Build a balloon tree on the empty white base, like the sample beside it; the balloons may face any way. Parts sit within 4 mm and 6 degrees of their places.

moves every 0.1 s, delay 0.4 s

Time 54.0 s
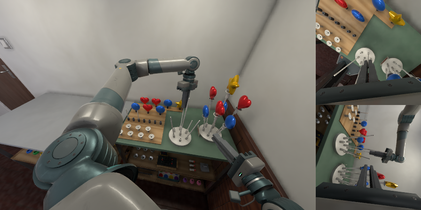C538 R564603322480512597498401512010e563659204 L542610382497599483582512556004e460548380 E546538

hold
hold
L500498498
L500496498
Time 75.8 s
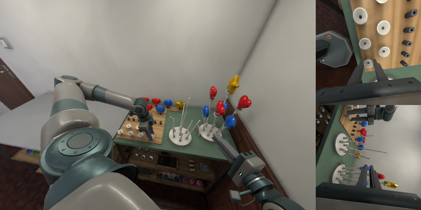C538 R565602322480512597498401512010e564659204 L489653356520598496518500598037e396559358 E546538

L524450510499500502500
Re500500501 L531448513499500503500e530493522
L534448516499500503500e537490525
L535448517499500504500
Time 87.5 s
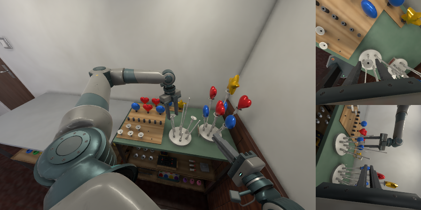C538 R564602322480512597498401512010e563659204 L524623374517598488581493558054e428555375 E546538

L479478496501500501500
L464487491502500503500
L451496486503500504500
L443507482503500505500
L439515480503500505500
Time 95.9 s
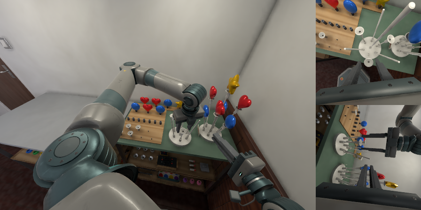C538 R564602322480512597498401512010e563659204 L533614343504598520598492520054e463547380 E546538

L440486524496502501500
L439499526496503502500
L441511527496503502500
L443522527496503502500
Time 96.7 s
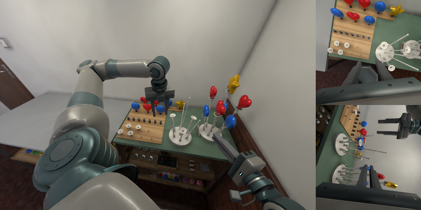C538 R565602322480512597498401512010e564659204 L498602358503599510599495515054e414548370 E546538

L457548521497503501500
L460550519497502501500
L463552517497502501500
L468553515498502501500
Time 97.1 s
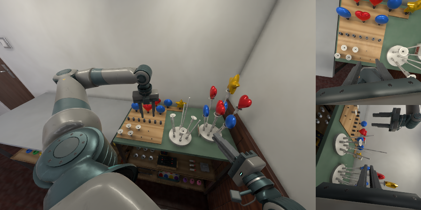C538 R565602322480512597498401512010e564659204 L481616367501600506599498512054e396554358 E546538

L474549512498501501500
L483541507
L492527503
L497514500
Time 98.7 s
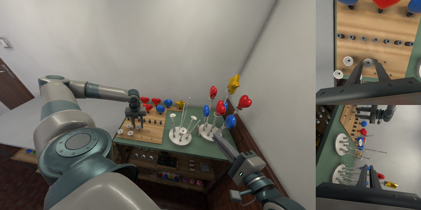C538 R565602322480512597498401512010e564659204 L464652376500600500600500508044e388556351 E546538

hold
L500499499500500500497
L500498499500500500496
hold
L500498499501500500497
hold
L500499499500500500497
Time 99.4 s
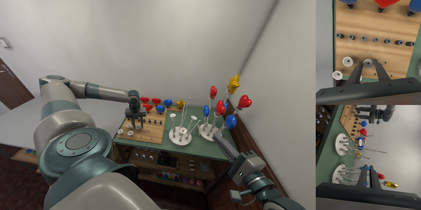C538 R565602322480512597498401512010e564659204 L464652376500600500600500508040e388556351 E546538

hold
hold
L500497499
L500488499
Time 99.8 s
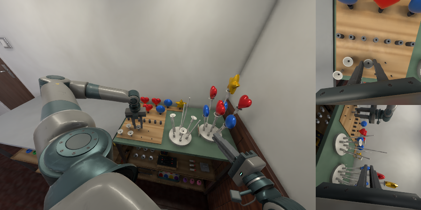C538 R565602322480512597498401512010e564659204 L464652376500600500600500508036e388556351 E546538

L502476499
L510461500500502500500
L521453501498503500500
L535452503497505500500
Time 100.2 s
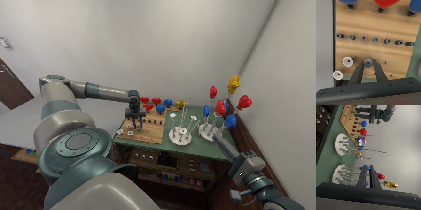C538 R565602322480512597498401512010e564659204 L464652376500600500600500508036e388556351 E546538

L546456505496506500500
Re500499501 L552460506496508500500e543496534
L554462506496508500500e548492536
L555460506496509500500e551488534
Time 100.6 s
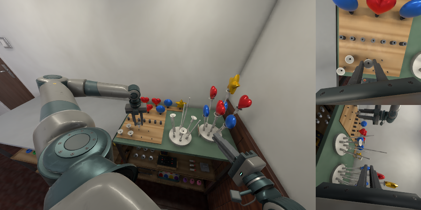C538 R565602322480512597498401512010e564659205 L468639377500600499600500506036e390555353 E546538

L558457506496509500500
L555461506495509500500
L554462506495508500500
L554462506496509499500
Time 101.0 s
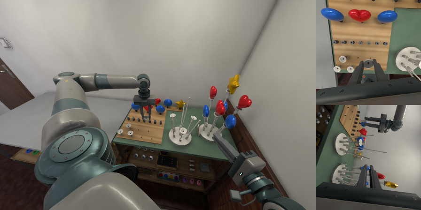C538 R565602322480512597498401512010e564659204 L485627379500600494600500498036e405554364 E546538

L554462506496508499500
L555463506496509500500
L556464506496508500500
L557466506496508500500
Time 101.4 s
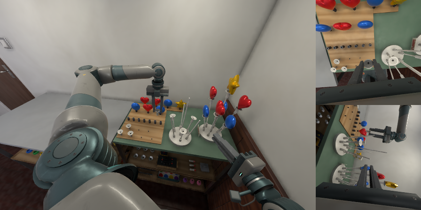C538 R565602322480512597498401512010e564659204 L504613381499599488599500487036e424550374 E546538

L556469507497507499500e562483507
L552475506498506500500
L545481504499504500500
L531493501499503500500
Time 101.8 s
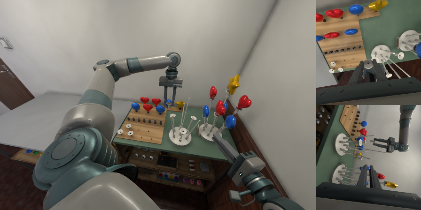C538 R564602322480512597498401512010e563659204 L522601384497599483597499477036e444546379 E546538

L518502499
L507506498
hold
hold
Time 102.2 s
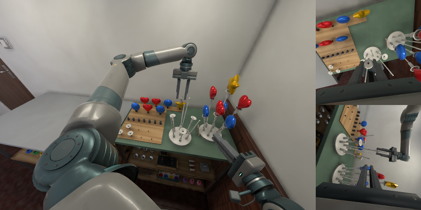C538 R564602322480512597498401512010e563659204 L539593386496598480596498471036e462541379 E546538

hold
L501502498500500499500
L501506498500500498500
L500508498
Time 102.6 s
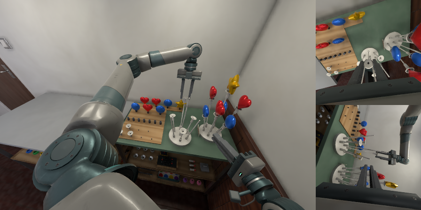C538 R564602322480512597498401512010e563659204 L543595386496598480595498470036e464542379 E546538

L499509497
L499509496
L499510496
L500507497
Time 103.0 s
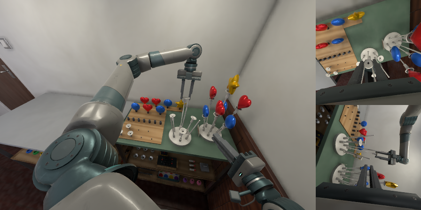C538 R564602322480512597498401512010e563659204 L543596386497598480595496470036e463543380 E546538

hold
L500500498
hold
hold
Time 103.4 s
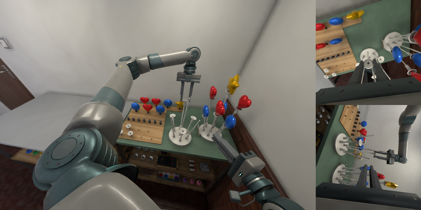C538 R564602322480512597498401512010e563659204 L543600385498598480595496470036e462545380 E546538

L500500499500499500518
hold
hold
L500498498501500500500
L499493499
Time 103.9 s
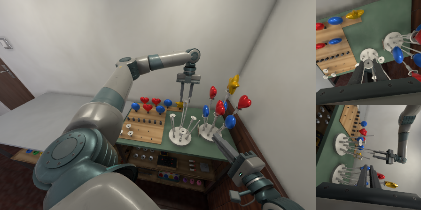C538 R564602322480512597498401512010e563659204 L543600385498598480595496470047e462545380 E546538

L499483501
L493477502500498500500
L481476500501494501500e486489499
L464482496501489501500e466491498
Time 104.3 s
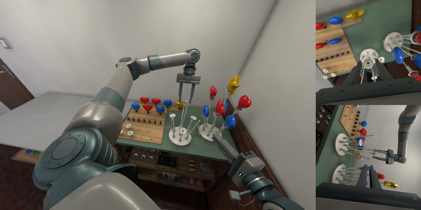C538 R564602322480512597498401512010e563659204 L543600385498598480595496471054e462545380 E546538

L449489491502484502500
L440500487502480502500
L439509485503478502500
L443516484503477502500
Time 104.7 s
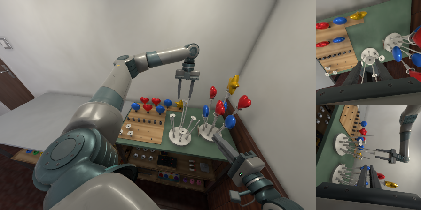C538 R564602322480512597498401512010e563659204 L537594386498598481597497476054e456542379 E546538

L447521483503477502500
L451524483502477502500
L454526484502477503500
L456527484502477503500
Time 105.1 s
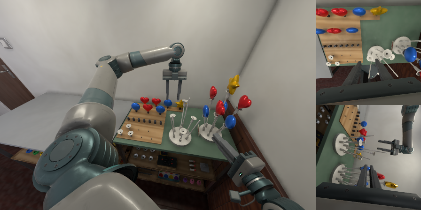C538 R564602322479512597498401512010e564659204 L518595382501599484600499500054e435544377 E546538

L457528485502477503500
L458529485503477502500
L458529485503477502500
L458530485503477502500
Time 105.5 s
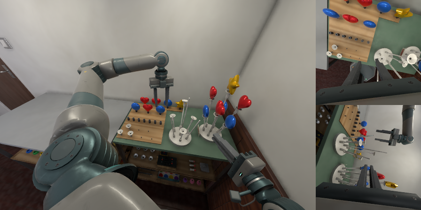C538 R565602322479512597498401512010e564659204 L501604377502599488596501528054e417549371 E546538

L458530485503477502500
L457532486503477502500
L455533486503477502500
L454535486503477502500
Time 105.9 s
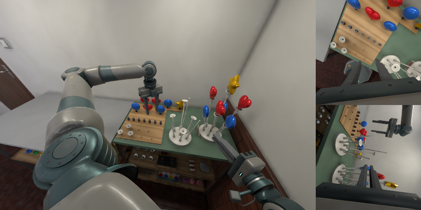C538 R565602322479512597498401512010e564659204 L487615372503600492585502553054e402553363 E546538

Re499500501 L451537485502478502500e462506463
L451538485502479502500e464506461
L452538485502480502500
L459536488502484502500
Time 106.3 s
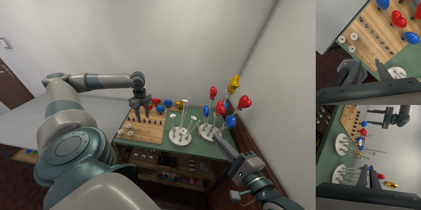C538 R565602322479512597498401512010e564659204 L472626368502600496567501574054e388555351 E546538

L471532491502489502500
L484523495501494501500
L494512497
hold
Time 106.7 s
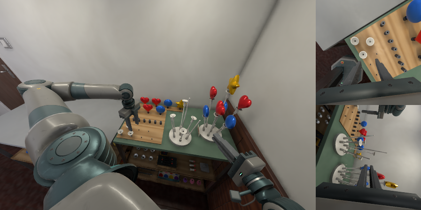C538 R565602322480512597498401512010e564659204 L456640364501600499547500588054e376556339 E546538

hold
hold
L500506499500500500490
L500513499
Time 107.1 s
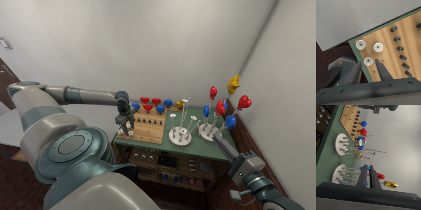C538 R565602322480512597498401512010e564659204 L452646362500600500542500591054e374556336 E546538

L500518499
L500516499
L500510499
hold
hold
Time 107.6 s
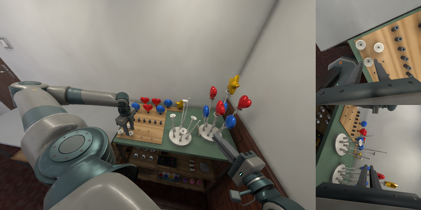C538 R565602322480512597498401512010e564659204 L452650363500600500542500591044e375556338 E546538

hold
L501499499501500500497
L501499499501500500496
hold
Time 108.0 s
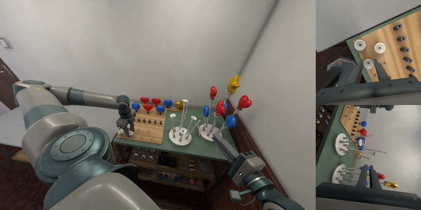C538 R565602322480512597498401512010e564659204 L452653363500600500542500591044e376556339 E546538

L500499499500500500497
hold
L500499499500500500497
hold
hold
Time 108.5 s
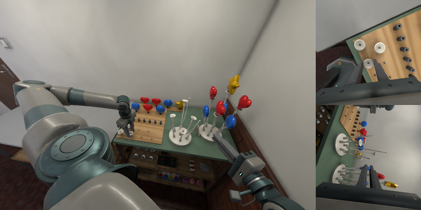C538 R565602322480512597498401512010e564659204 L452653363500600500542500591037e376556339 E546538

L500497499500500500496
L500488499500500500509
L501476499e496501494
L509463499e499504498
L517454500501500501500
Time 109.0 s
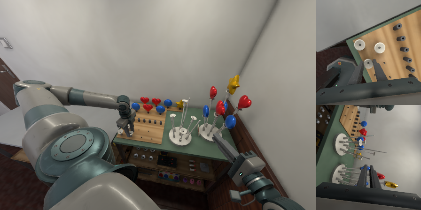C538 R565602322480512597498401512010e564659204 L452653363500600500542500591035e376556339 E546538

L527449500501500502500
L533447500501500502500
L539446499501500502500
L541447498502500502500
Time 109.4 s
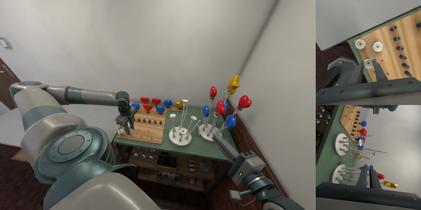C538 R565602323480512597498401512010e564659204 L455642363500600501542500591035e376557338 E546538

L543449497502500503500
L545451496502500503500
L548453494502500503500
L550455493502500503500
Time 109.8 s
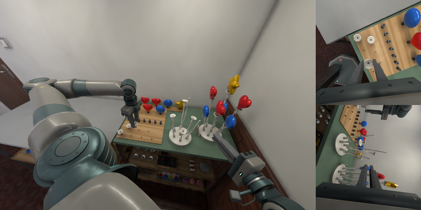C538 R565602322480512597498401512010e564659204 L466624363498600502542499591036e384555348 E546538

L552459491502500503500e564478539
L553462490502500502500
L555466488502500502500
L557470486502500502500
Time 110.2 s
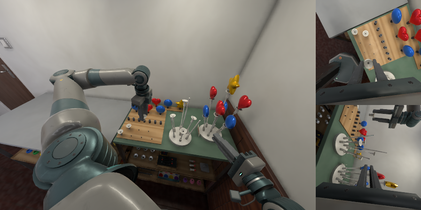C538 R565602322480512597498401512010e564659204 L482608362494600505542498591035e402552363 E546538

L560476484502500503500
L562481483503500502500e578476516
L562487482502500502500e575471509
L562491482502500502500e574470503
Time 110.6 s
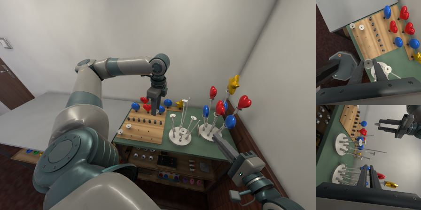C538 R565602322480512597498401512010e563659204 L501597358491599507542497591035e426543374 E546538

L562494482502500502500e574475499
L563497482502500502500
L564499483502500501500e572483491
L563501485502500501500e567481487
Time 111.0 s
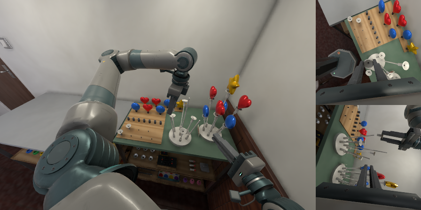C538 R564602322480512597498401512010e563659204 L521591353487599510542497591035e452534378 E546538

L558501488e560484485
L549502492502501500500e549492487
L533506496
R499499499 L517510499
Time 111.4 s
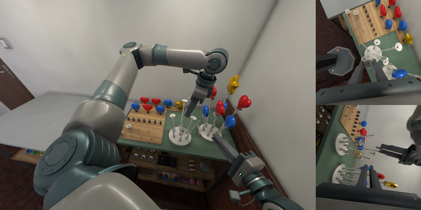C538 R564602322480512597498401512010e563659204 L543591347484598512542496591035e477527375 E546538

L506509500
L501505500
hold
hold
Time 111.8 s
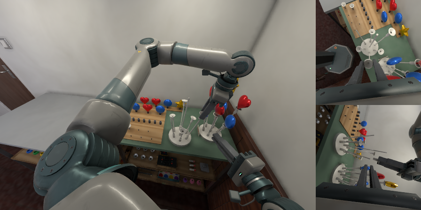C538 R564602322480512597498401512010e562659204 L556593346484598513543495590035e490525372 E546538

hold
L499503500
L498506500501500500500
L498509501
L498509500
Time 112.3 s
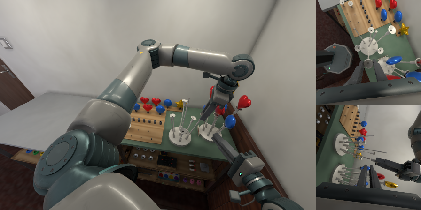C538 R564602322480512597498401512010e563659204 L557595346484598513543495590035e490526372 E546538

L498510501
L498510500
L498507500
hold
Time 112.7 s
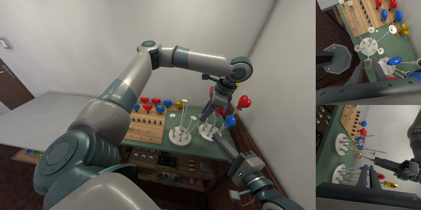C538 R564602322480512597498401512010e563659204 L557597347484598514543494590036e490528373 E546538

hold
hold
L500499499500500500518
hold
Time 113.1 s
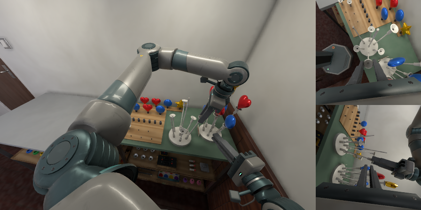C538 R564602322480512597498401512010e563659204 L556600347484598514543494590035e490530373 E546538

hold
hold
L500498498
L501490497
L500480496
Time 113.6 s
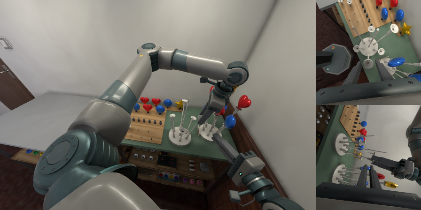C538 R564602322480512597498401512010e563659204 L556600347484598514543494590053e490530373 E546538

L491474495500501500500
L477476496499502500500
L459483499499504499500
L445492502498505499500e444499511
L436500505498506499500
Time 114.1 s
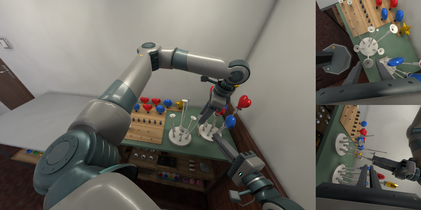C538 R564602322480512597498401512010e563659204 L556597346484598514543494590053e489527373 E546538

L434506508498506499500
L435511509497507499500
L437514511497507499500
L438518512497508499500
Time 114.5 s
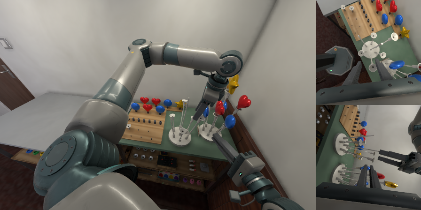C538 R564602322479512597498401512010e563659204 L543592347486598513547495588053e473526376 E546538

L438520513497508499500
L439522514497509499500
L440523515497509499500e424526481
L441525516498509499500
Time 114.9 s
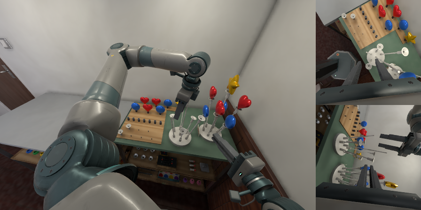C538 R564602322479512597498401512010e563659204 L521596351490599511554496584053e447533377 E546538

L443526517498508499500
L443528517498508499500
L444529518497508498500
L445531519497509498500
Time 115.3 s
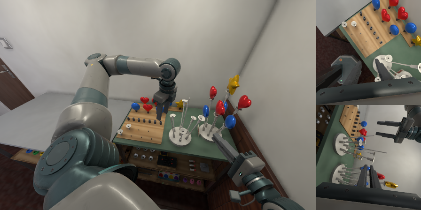C538 R564602322479512597498401512010e563659204 L500604356493599508563498578053e421543372 E546538

L446532520498508498500
L447534520498508499500
L448534520498508499500
L449536521498508499500
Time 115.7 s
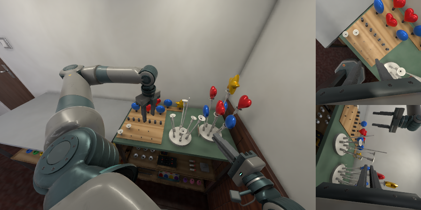C538 R565602322479512597498401512010e564659204 L481613362496600505570499571053e397553359 E546538

L451538521499507499500e470511464
L455540520499506499500
L461540519499505499500
L472536514499504499500
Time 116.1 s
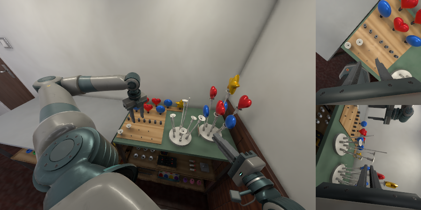C538 R565602322480512597498401512010e564659204 L463625370498600502577500564053e381558345 E546538

L483530508
L493517503
hold
L500500499
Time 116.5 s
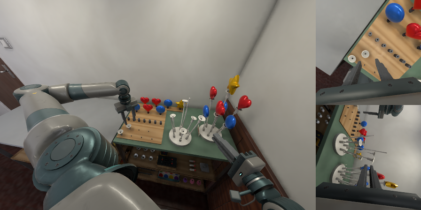C538 R565602322480512597498401512010e564659204 L448640377500600500581500559053e375560336 E546538

hold
L500499499
hold
hold
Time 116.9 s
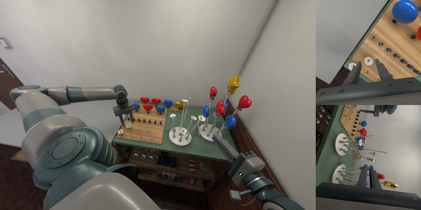C538 R565602322480512597498401512010e564659204 L445646379500600500582500557053e374560336 E546538

hold
L500499499
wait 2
L501506500500500500490
L501513500
L501518499
L500516498
L500510498
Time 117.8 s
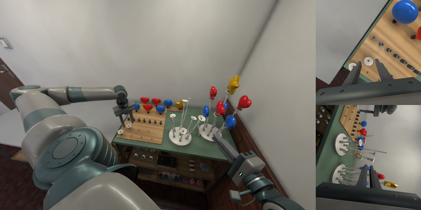C538 R565602322480512597498401512010e564659204 L445646379500600500582500558053e374560336 E546538

hold
hold
hold
L500499499501500500497
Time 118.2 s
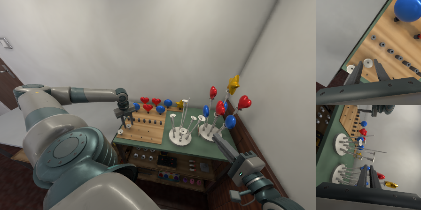C538 R565602322480512597498401512010e564659204 L445652379500600500582500558043e376559338 E546538

L500499499500500500496
Le500503500
L500498499500500500497
hold
